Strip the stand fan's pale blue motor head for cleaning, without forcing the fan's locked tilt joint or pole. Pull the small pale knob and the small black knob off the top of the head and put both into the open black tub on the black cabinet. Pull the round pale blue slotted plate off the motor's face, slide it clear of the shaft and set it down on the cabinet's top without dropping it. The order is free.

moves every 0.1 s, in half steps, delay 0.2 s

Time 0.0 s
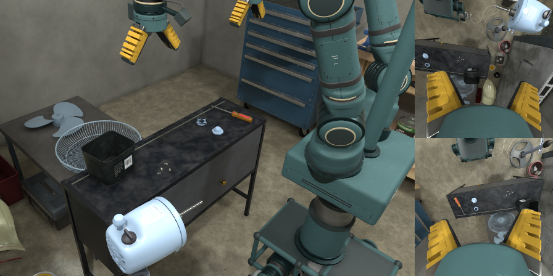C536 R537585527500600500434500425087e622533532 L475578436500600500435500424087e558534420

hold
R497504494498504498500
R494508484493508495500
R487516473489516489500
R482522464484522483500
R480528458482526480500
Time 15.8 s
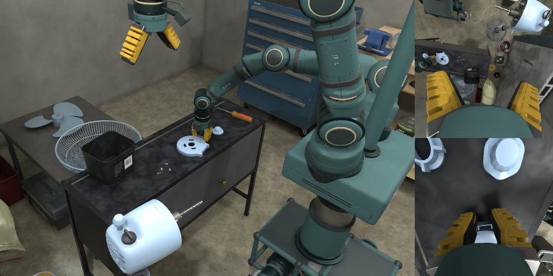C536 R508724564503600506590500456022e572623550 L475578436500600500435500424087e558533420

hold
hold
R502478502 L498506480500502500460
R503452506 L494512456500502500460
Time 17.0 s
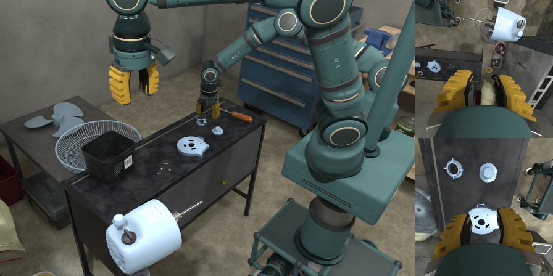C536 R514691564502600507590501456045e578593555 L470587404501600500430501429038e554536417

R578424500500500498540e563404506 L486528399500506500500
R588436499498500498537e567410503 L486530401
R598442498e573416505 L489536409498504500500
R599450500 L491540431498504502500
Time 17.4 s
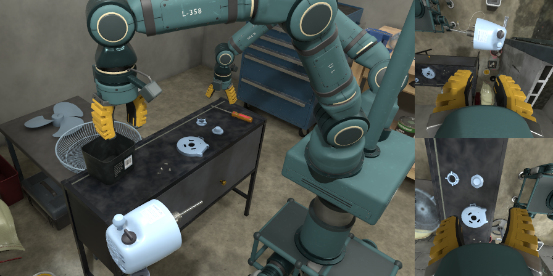C536 R528673564502600507590501456083e589572556 L467593383501600500427501432038e547541413

R601454504 L494540458
R601456502 L496534478
R584462500 L499522492
R568470501 L500514498500502500500
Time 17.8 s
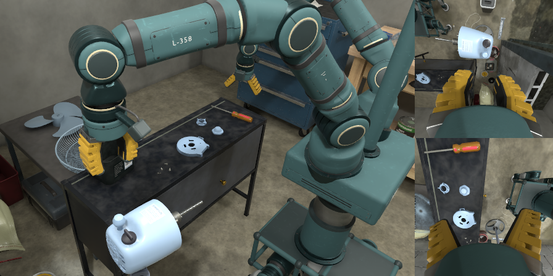C536 R548663563502600506590501456087e605556557 L465601370500600500425500433038e540548408

R544480500 L500508502
R526488499 L498506502
R512494501
hold
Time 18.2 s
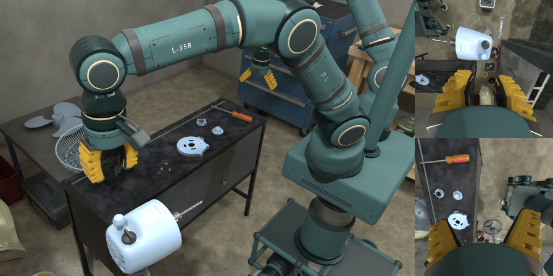C536 R561657563503600506590500456087e617547556 L465604370500600500425500434038e540549408

hold
hold
R500504500 L502504500
R500516500e498514498 L502516500e502514500
R500532500e500532498 L500530500e500532500
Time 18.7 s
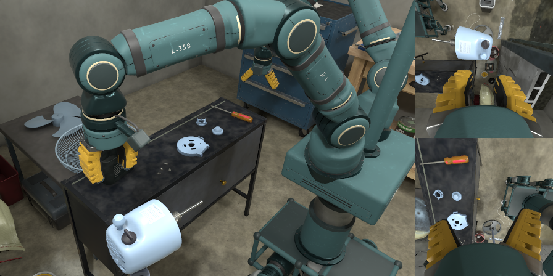C536 R562657563503600506590500456087e618546556 L465604370500600500425500434038e540549408

R500546498e498544500 L498546500e500546500
R498554500e494548501 L498556500e500546498
R500550500e496546500 L500550500e500544500
R500546500e498546500 L500546500e500544500
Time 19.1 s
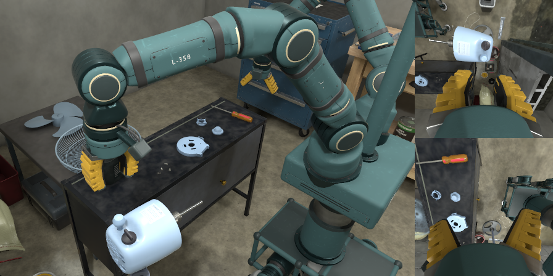C536 R562663563503600506590500456087e617552556 L465610370500600500425500434038e540554408

R500542500e502542500 L500542500e500542500
R500542500e500542500 L500542500e500542500
R500542500e502542500 L500542500e500542500
R500540500e502540500 L500540500e500542500
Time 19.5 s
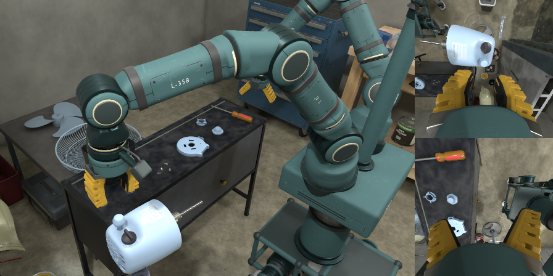C536 R562673563503600506590500456087e617561556 L465620370500600500425500434038e540563408

R500532500e506538497 L500532500e502542500
R500518500e508526497 L500518500e502530500
Re506510499
hold
